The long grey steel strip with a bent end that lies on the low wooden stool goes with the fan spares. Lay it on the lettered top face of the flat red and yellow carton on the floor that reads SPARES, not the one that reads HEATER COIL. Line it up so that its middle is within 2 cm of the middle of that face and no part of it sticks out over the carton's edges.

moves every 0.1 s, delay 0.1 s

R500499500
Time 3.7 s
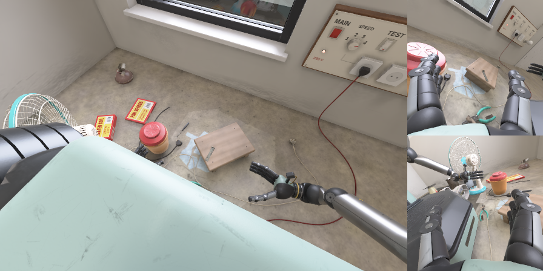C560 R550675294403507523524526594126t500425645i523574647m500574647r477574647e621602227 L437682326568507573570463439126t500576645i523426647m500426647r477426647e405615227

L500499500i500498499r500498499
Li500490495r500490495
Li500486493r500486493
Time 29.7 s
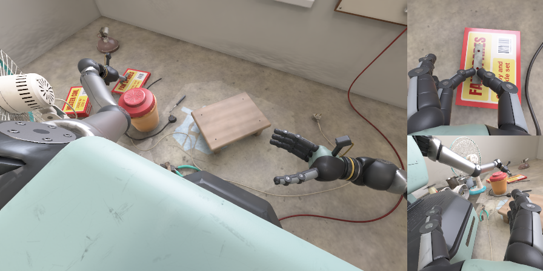C560 R549606295403508524525525593126t500425645i523574647m500574647r477574647e635571204 L384663435509579561597507476001t500512644i523422645m500494645r477417644e429607326

L511503497499505499500t500492497i500501500m500511494
hold
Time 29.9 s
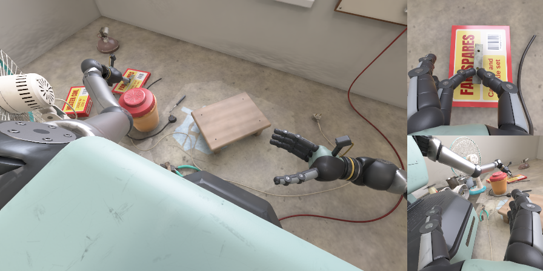C560 R549606295403508524525525593126t500425645i523574647m500574647r477574647e635571204 L389665434513580559595506470001t500512644i523422645m500494645r477417644e430607326

hold
Li500499500
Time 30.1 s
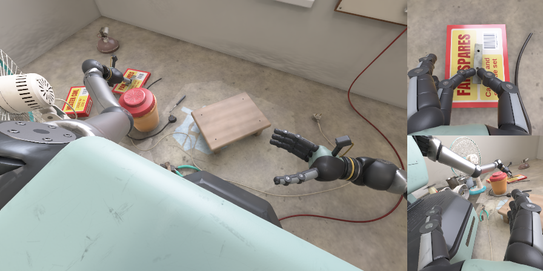C560 R549606295403508524525525593126t500425645i523574647m500574647r477574647e635571204 L390665434514580558595506468001t500513644i523423646m500494645r477417644e430607326

L500500500
L500502500
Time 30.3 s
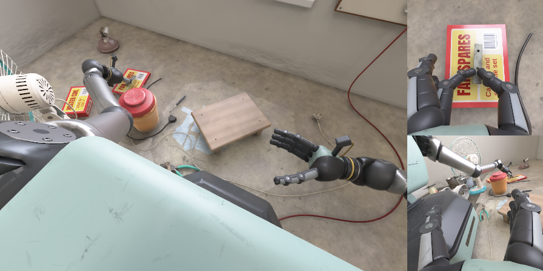C560 R549606295403508524525525593126t500425645i523574647m500574647r477574647e635571204 L390665434514580558595506468001t500513644i523423645m500494645r477417644e430607326

L499504500
L499504500
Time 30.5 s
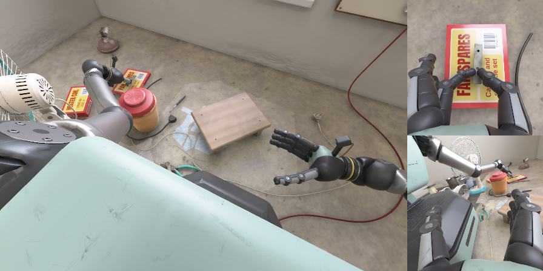C560 R549606295403508524525525593126t500425645i523574647m500574647r477574647e635571204 L390666434515580558595506468001t500513644i523422645m500494645r477417644e429607326

L499503500
L500499500
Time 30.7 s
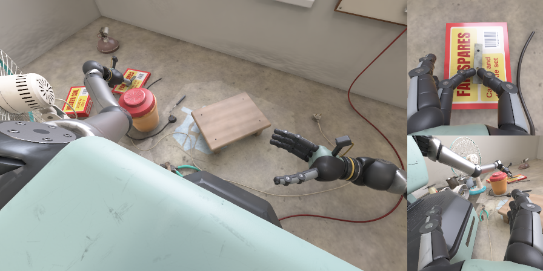C560 R549606295403508524525525593126t500425645i523574647m500574647r477574647e635571204 L389667434515580558595506468001t500513644i523422645m500494645r477417644e429607326

Lt500491496m500513494
hold
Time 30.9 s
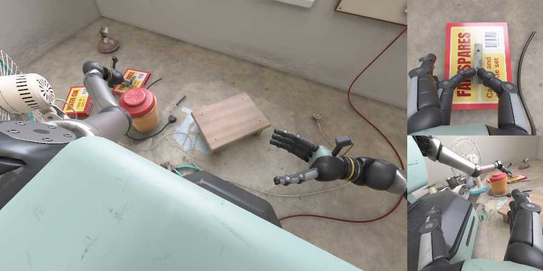C560 R549606295403508524525525593126t500425645i523574647m500574647r477574647e635571204 L389667434515580558595506468001t500513644i523422645m500494645r477417644e429607326

hold
hold
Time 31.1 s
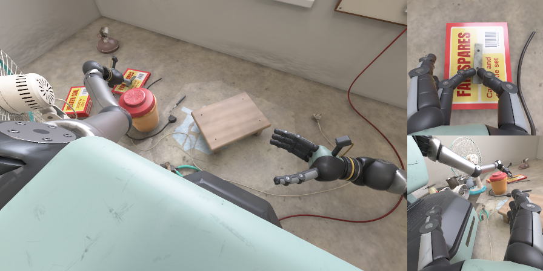C560 R549606295403508524525525593126t500425645i523574647m500574647r477574647e635571204 L389667434514580558595506468001t500513644i523422645m500494645r477417644e429607326

hold
Lm500513493r500495497
Lt500493497i500495497m500509495
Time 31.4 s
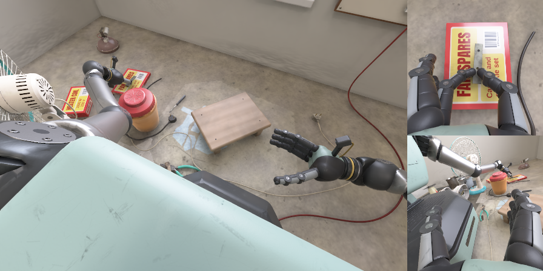C560 R549606295403508524525525593126t500425645i523574647m500574647r477574647e635571204 L389667434514580558595506468001t500513644i523422645m500494645r477417644e429607326

Lt500499499i500487493m500499499r500491494
Lt500505500i500480488m500491501r500487491
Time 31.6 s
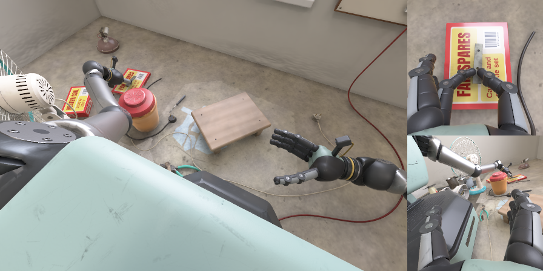C560 R549606295403508524525525593126t500425645i523574647m500574647r477574647e635571204 L389667434514580558595506468001t500513644i523422645m500494645r477415643e429607326

L500498500t500506501i500481487m500489502
Lt500507501i500489492m500490502
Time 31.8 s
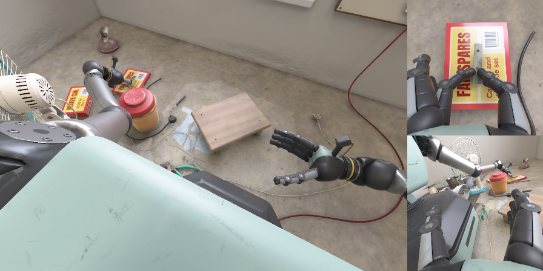C560 R549606295403508524525525593126t500425645i523574647m500574647r477574647e635571204 L389667434514580558595506468003t500513644i523410639m500492644r477410640e429607326

Lt500506501i500495496
Lt500502501i500496496r500496497
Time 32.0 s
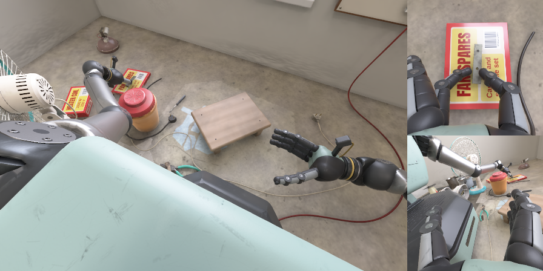C560 R549606295403508524525525593126t500425645i523574647m500574647r477574647e635571204 L389667434515580558595506468014t500517644i523402633m500485646r477404635e429607326

Lt500502500m500498500r500496497
Lt500504500i500497497m500495500r500496496
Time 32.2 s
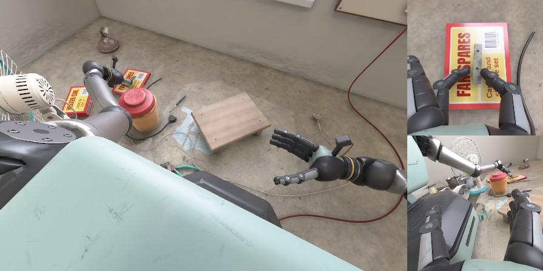C560 R549606295403508524525525593126t500425645i523574647m500574647r477574647e635571204 L389667434515580558595506468019t500519645i523400632m500483646r477403634e429607326

Lt500507500i500498498m500492500r500496496
L500498500t500510500m500490500
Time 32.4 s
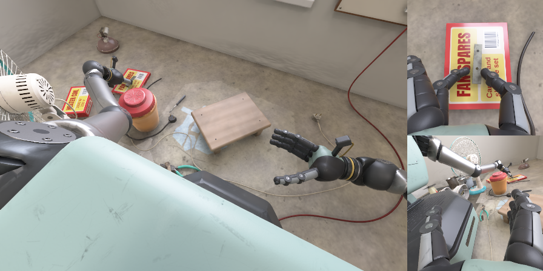C560 R549606295403508524525525593126t500425645i523574647m500574647r477574647e635571204 L389667434515580558595506468023t500521645i523401632m500480646r477401633e429607326

Lt500512500m500489500
Lt500512500m500488500
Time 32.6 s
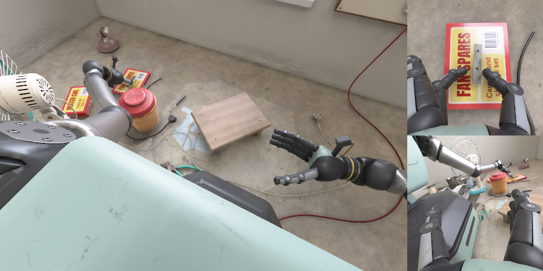C560 R549606295403508524525525593126t500425645i523574647m500574647r477574647e635571204 L389667434514580558595506468032t500525645i523401633m500476646r477402633e429607326

Lt500513500i500497498m500488500
Lt500513500m500488500
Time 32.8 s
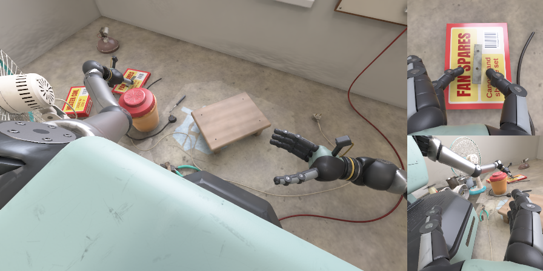C560 R549606295403508524525525593126t500425645i523574647m500574647r477574647e635571204 L389667434514580558595506468048t500533645i523402633m500467647r477402633e429607326

Lt500513500i500496496m500488500
Lt500513500m500488500
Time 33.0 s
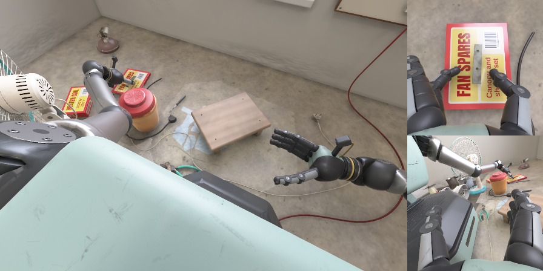C560 R549606295403508524525525593126t500425645i523574647m500574647r477574647e635571204 L389667434514580558595506468063t500541645i523400632m500460647r477402633e429607326

Lt500513500m500488500
Lt500513500m500488500
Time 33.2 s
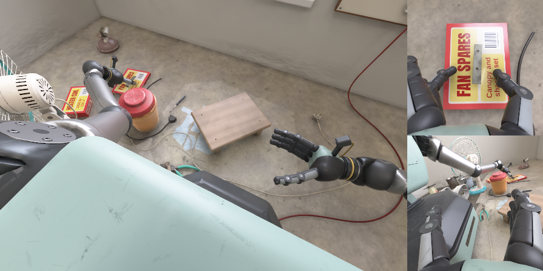C560 R549606295403508524525525593126t500425645i523574647m500574647r477574647e635571204 L389667434514580558595506468077t500548645i523398630m500453647r477402633e429607326

Lt500513500m500488500
Lt500512500m500489500
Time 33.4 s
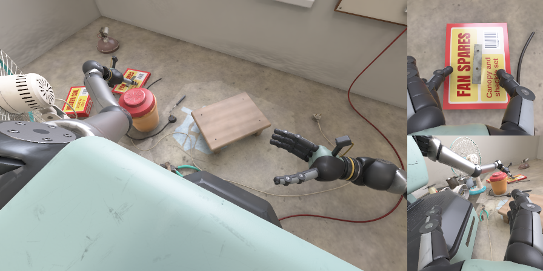C560 R549606295403508524525525593126t500425645i523574647m500574647r477574647e635571204 L389667434514580558595506468088t500553645i523398629m500448647r477402633e429607326

Lt500511500m500489500
Lt500511500m500489500
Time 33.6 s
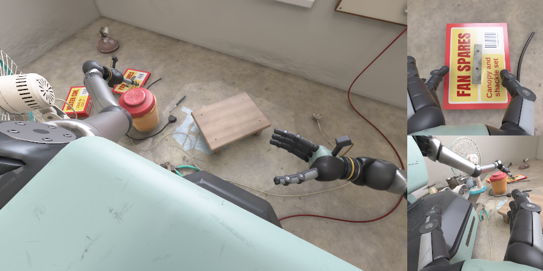C560 R549606295403508524525525593126t500425645i523574647m500574647r477574647e635571204 L389667434514580558595506468102t500560645i523398629m500440647r477402633e429607326

Lt500513499m500489499
Lt500509500m500493500
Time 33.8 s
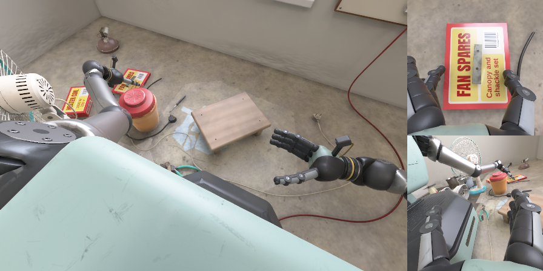C560 R549606295403508524525525593126t500425645i523574647m500574647r477574647e635571204 L389667434514580558595506468116t500566646i523398629m500433647r477402633e429607326

hold
Lt500502500
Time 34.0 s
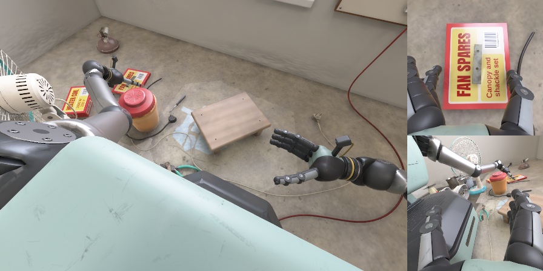C560 R549606295403508524525525593126t500425645i523574647m500574647r477574647e635571204 L389667434514580558595506468126t500575645i523398629m500426646r477402633e429607326

hold
L500498500
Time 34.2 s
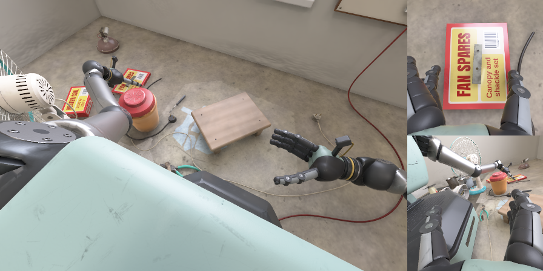C560 R549606295403508524525525593126t500425645i523574647m500574647r477574647e635571204 L389667434514580558595506468126t500576645i523398629m500426647r477402633e429607326

L500496500
L501492500
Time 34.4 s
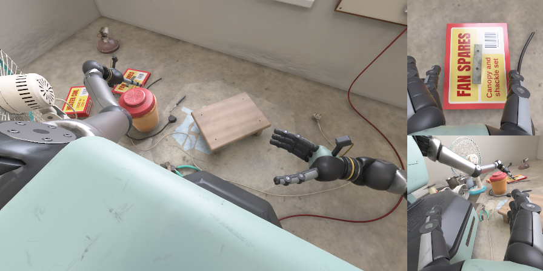C560 R549606295403508524525525593126t500425645i523574647m500574647r477574647e635571204 L389666434514580558595506468126t500576645i523398629m500426647r477402633e429607326

L502488501
L505486507501501502500
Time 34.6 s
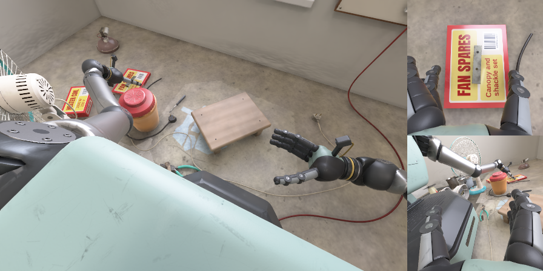C560 R549606295403508524525525593126t500425645i523574647m500574647r477574647e635571204 L390665434514580558595506468126t500576645i523398629m500426647r477402633e430607326

L510488513502503504500
L514492517503505506500
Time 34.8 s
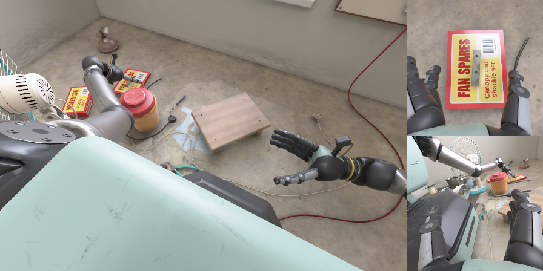C560 R549606295403508524525525593126t500425645i523574647m500574647r477574647e635571204 L391662436514580559594508467126t500576645i523398629m500426647r477402633e431607327

L515496518503506507500
L514498516503505507500
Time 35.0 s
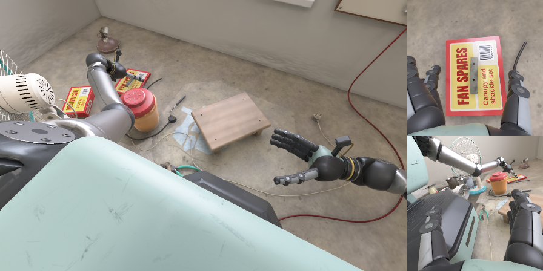C560 R549606295403508524525525593126t500425645i523574647m500574647r477574647e635571204 L395661440512579560592513464126t500576645i523398629m500426647r477402633e431606328

L511499513503504506500
L507499508
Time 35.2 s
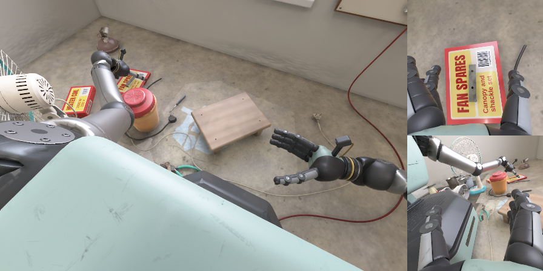C560 R549606295403508524525525593126t500425645i523574647m500574647r477574647e635571204 L397661444510578561590519461126t500576645i523398629m500426647r477402633e431605329

L503498503501501501500
hold
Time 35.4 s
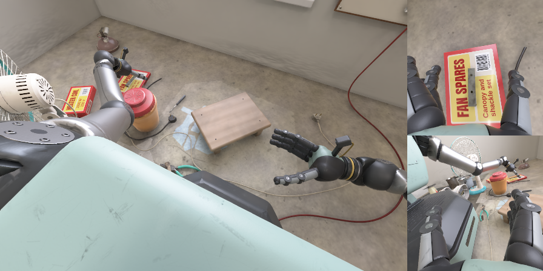C560 R549606295403508524525525593126t500425645i523574647m500574647r477574647e635571204 L398661445510578562589521460126t500576645i523398629m500426647r477402633e431604329

hold
hold
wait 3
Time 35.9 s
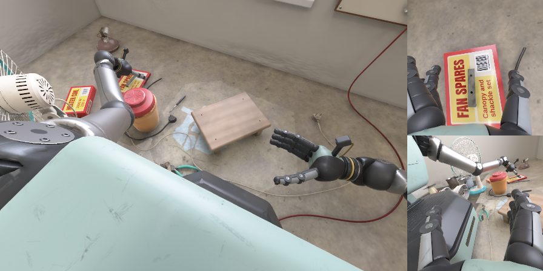C560 R549606295403508524525525593126t500425645i523574647m500574647r477574647e635571204 L399661445510578562589521459126t500576645i523398629m500426647r477401633e431604329

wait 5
L500504500
L500509500
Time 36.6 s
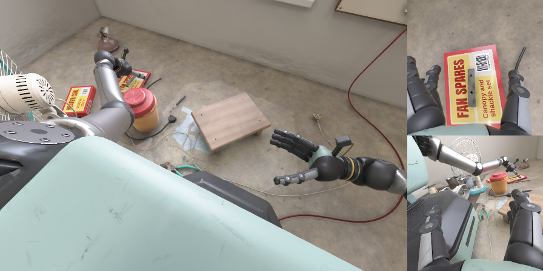C560 R549606295403508524525525593126t500425645i523574647m500574647r477574647e635571204 L399662445510578562589521459126t500576645i523398629m500426647r477401633e431604329

L500512500
L499512500
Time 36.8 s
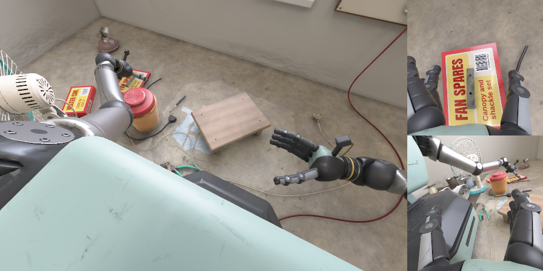C560 R549606295403508524525525593126t500425645i523574647m500574647r477574647e635571204 L399664445510578562589521459126t500576645i523398629m500426647r477401633e431604329

L499510500
L499506500
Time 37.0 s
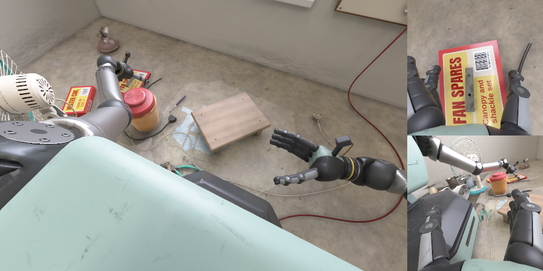C560 R549606295403508524525525593126t500425645i523574647m500574647r477574647e635571204 L398667445510578562589521459126t500576645i523398629m500426647r477401633e430603329

L498503500
L495500501
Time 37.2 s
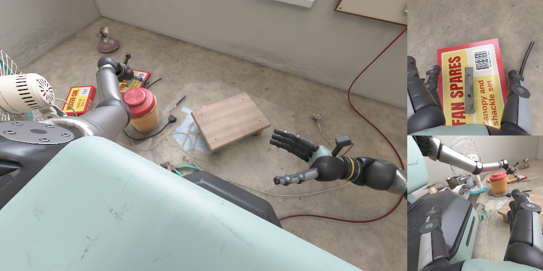C560 R549606295403508524525525593126t500425645i523574647m500574647r477574647e635571204 L398668445510578562589521459126t500576645i523398629m500426647r477401633e429603330

L492499501
L489498500
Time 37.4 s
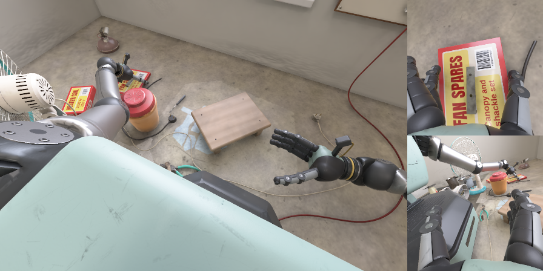C560 R549606295403508524525525593126t500425645i523574647m500574647r477574647e635571203 L396668446510578562589521459126t500576645i523398629m500426647r477401633e427601331

L487498500
L488499500t500499500
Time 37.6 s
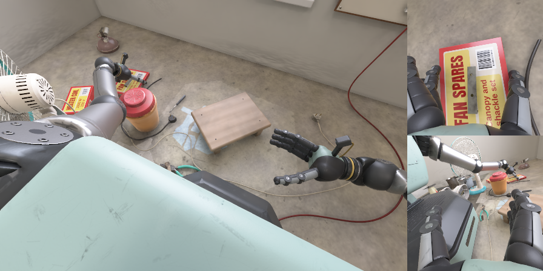C560 R549606295403508524525525593126t500425645i523574647m500574647r477574647e635571204 L394668446510578562589521459126t500576645i523398629m500426647r477401633e425600331

L489498500
L490498500
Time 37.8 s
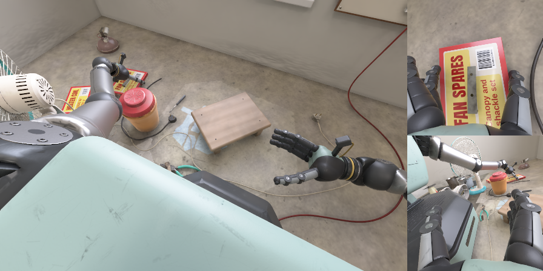C560 R549606295403508524525525593126t500425645i523574647m500574647r477574647e635571204 L391668446510578562589521459126t500576645i523398629m500426647r477401633e423598332

L492498500
L495499500
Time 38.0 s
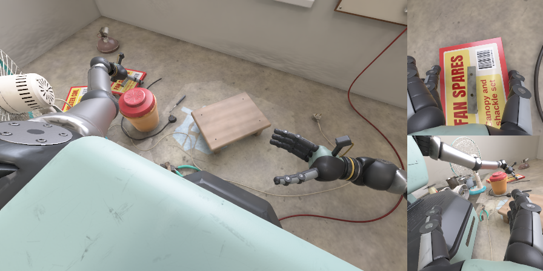C560 R549606295403508524525525593126t500425645i523574647m500574647r477574647e635571204 L390668446510578562589521459126t500576645i523398629m500426647r477401633e421597332

hold
hold
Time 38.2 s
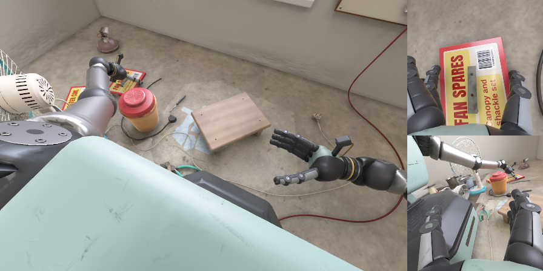C560 R549606295403508524525525593126t500425645i523574647m500574647r477574647e635571204 L389668446510578562589521459126t500576645i523398629m500426647r477401633e420595333

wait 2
L501498500
L502496500
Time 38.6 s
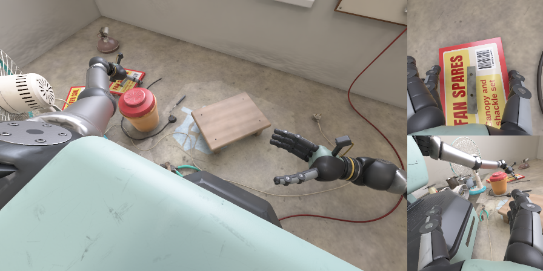C560 R549606295403508524525525593126t500425645i523574647m500574647r477574647e635571204 L389668446510578562589521459126t500576645i523398629m500426647r477401633e420595333

L503489499
L502479498
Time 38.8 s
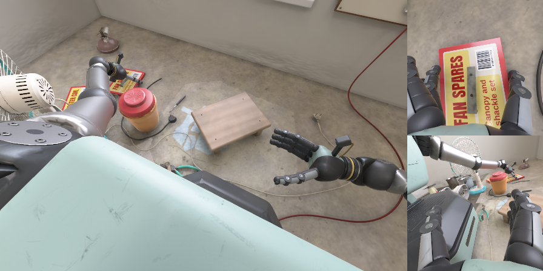C560 R549606295403508524525525593126t500425645i523574647m500574647r477574647e635571204 L389668446510578562589521459126t500576645i523398629m500426647r477401633e421596333

L499466495500498498500
L497456492499496497500
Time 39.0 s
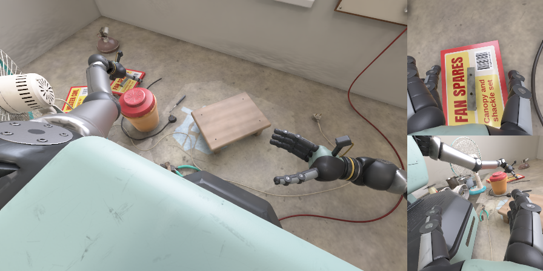C560 R549606295403508524525525593126t500425645i523574647m500574647r477574647e635571203 L390662445510578562589521460126t500576645i523398629m500426647r477401633e425600331

L495454488499494495500
L493456486499493494500
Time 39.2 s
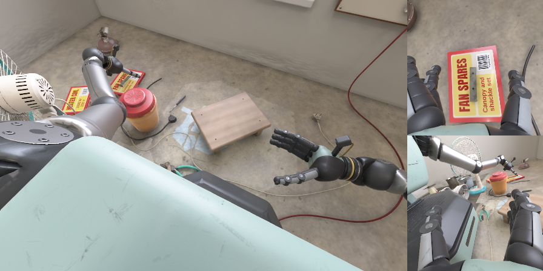C560 R549606295403508524525525593126t500425645i523574647m500574647r477574647e635571204 L389652443510578562591518463126t500576645i523398629m500426647r477401633e429603330

L493464488499494495500
L495475492499496496500
